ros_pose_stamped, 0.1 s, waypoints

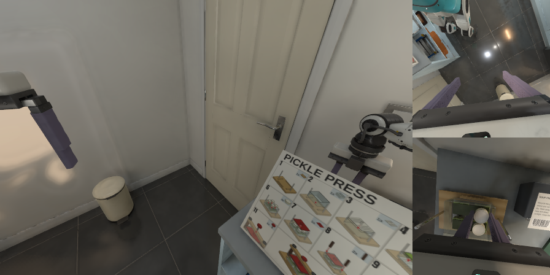R 533 -462 94, 0 0 -100, -75 -66 0, 42. L 360 356 332, 0 0 -100, -29 96 0, 128. Base. Camera 160 3 521, 86 3 -51, 3 -100 0
right_pose: {position: {x: 0.5331, y: -0.4617, z: 0.0945}, orientation: {x: -0.911, y: 0.412, z: -0.003, w: 0.000}}
right_gripper: {position: 0.0423}
left_pose: {position: {x: 0.3602, y: 0.3555, z: 0.3317}, orientation: {x: -0.147, y: 0.989, z: 0.000, w: 0.001}}
left_gripper: {position: 0.1280}
base: {forward: 0.0000, left: 0.0000, turn_left: 0.000}

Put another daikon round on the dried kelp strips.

right_pose: {position: {x: 0.5331, y: -0.4628, z: 0.0732}, orientation: {x: -0.911, y: 0.412, z: -0.003, w: 0.000}}
right_gripper: {position: 0.0407}
left_pose: {position: {x: 0.3608, y: 0.3549, z: 0.3318}, orientation: {x: -0.142, y: 0.990, z: 0.001, w: -0.001}}
